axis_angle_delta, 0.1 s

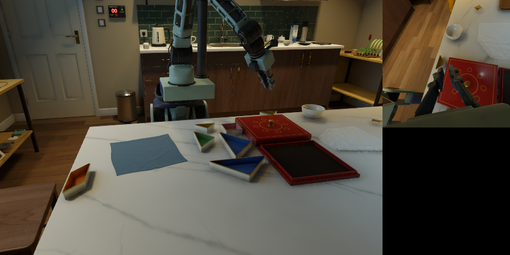R 336 340 204, -32 53 -78, 89 46 -6, 17. Base. Camera 1358 -216 477, -90 18 -40, 20 98 0

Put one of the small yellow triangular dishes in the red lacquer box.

position: -2.0 2.9 -4.4; rotation: -0.29 -0.11 0.95 5.7
